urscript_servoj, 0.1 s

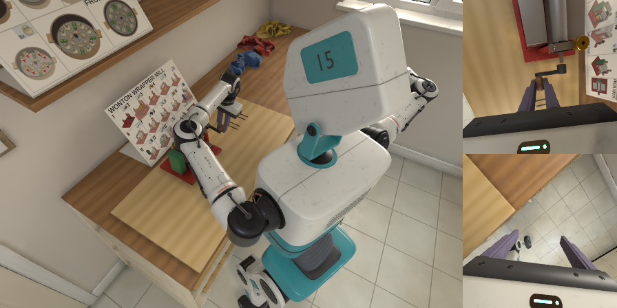R joints -21 95 39 100 -83 107 -142, 362 -504 1037, 0 0 -100, -41 -91 0, 112. L joints 97 0 -94 63 -91 89 -4, 550 -19 960, 14 6 -99, 91 39 16, 19. Torso joints 353. Base. Camera -154 427 1773, 52 -37 -77, -58 -82 0
servoj([-0.3683, 1.6524, 0.6785, 1.7405, -1.4407, 1.8623, -2.4869]) # right
rq_move(32) # right
servoj([1.6955, 0.0055, -1.6426, 1.1051, -1.5832, 1.5532, -0.0714]) # left
rq_move(217) # left
set_torso([0.353])
set_base([0.000, 0.000, 0.0000])

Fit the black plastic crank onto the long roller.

servoj([1.6937, 0.0288, -1.6391, 1.1303, -1.5792, 1.5514, -0.0690]) # left
rq_move(234) # left
set_base([0.000, 0.000, -0.0001])
